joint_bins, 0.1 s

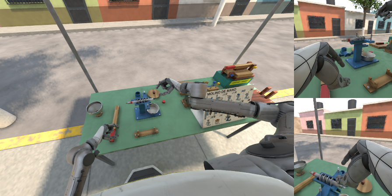R joints 24 72 -51 125 8 -16 98, 566 -188 301, 16 67 -72, 93 14 34, 20, tips 14 25 134, 17 76 135, 7 46 80, -11 43 71. L joints -21 16 -16 130 42 -44 8, 426 125 121, 17 -67 -73, -93 12 -33, 20, tips 14 -25 134, 17 -76 135, 7 -47 80, -10 -43 71. Torso joints 822. Base. Head -12 49. Camera 130 -18 758, 64 -13 -75, -20 -98 0

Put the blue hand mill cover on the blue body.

128 128 128 128 128 128 128 49 128 128 128 128 128 128 128 128 128 128 128 128 128 128 128 128 128 128 128 49 128 128 128 128 128 128 128 128 128 128 128 128 128 133 151 128 128 128
